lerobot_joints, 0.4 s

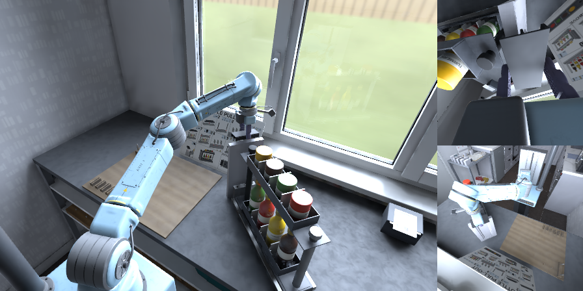R joints -21 73 -99 52 18 138 129, 690 -65 332, -12 -15 -98, 61 77 -19, 48. Torso joints 587. Base. Camera -80 -416 886, 69 43 -58, 54 -84 1
{"j1.pos": -20.9, "j2.pos": 73.3, "j3.pos": -98.8, "j4.pos": 52.1, "j5.pos": 18.3, "j6.pos": 137.5, "j7.pos": 129.2, "grip.pos": 66, "t1.pos": 587.0, "forward.pos": 0.0, "left.pos": 0.0, "turn_left.pos": 0.0}

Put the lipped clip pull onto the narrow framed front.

{"j1.pos": -21.5, "j2.pos": 74.1, "j3.pos": -99.1, "j4.pos": 53.8, "j5.pos": 19.8, "j6.pos": 136.4, "j7.pos": 129.2, "grip.pos": 54, "t1.pos": 587.0, "forward.pos": 0.0, "left.pos": -0.2, "turn_left.pos": 0.0}
